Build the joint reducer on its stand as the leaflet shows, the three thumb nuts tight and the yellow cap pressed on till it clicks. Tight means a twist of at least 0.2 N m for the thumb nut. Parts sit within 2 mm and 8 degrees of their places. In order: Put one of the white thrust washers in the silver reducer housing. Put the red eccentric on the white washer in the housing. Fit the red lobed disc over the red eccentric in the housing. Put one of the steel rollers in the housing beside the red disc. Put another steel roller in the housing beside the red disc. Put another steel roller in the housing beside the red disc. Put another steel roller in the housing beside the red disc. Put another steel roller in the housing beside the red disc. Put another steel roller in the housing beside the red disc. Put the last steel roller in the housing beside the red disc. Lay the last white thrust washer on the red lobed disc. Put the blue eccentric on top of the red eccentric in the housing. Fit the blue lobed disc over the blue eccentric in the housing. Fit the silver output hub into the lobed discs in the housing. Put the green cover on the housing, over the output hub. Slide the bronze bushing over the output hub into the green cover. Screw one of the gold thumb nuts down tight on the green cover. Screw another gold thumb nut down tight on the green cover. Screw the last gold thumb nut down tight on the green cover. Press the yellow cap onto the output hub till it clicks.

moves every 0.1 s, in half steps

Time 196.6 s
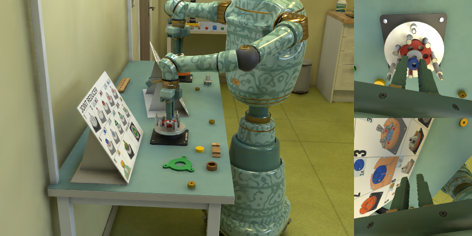C522 R506619747500600500575500566015e501575818 L497660637501600499531500595019e565592618

L500506500500496500500
L500506500
L500504500
L502504500
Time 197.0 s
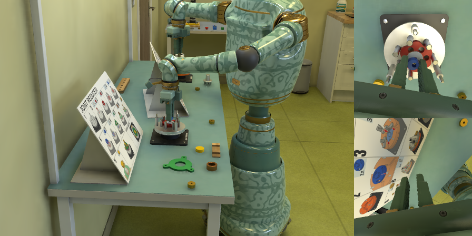C522 R506619747500600500575500566015e501575818 L497661637501600499530500595019e565593619

L502504500
L500504500
L500506500
L502508500
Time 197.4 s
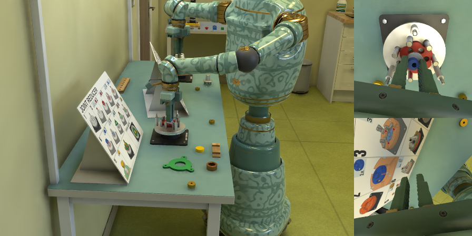C522 R506619747500600500575500566015e501575818 L496663637501600499530500595019e565594619

L502510500
L502508500
L502508500
hold
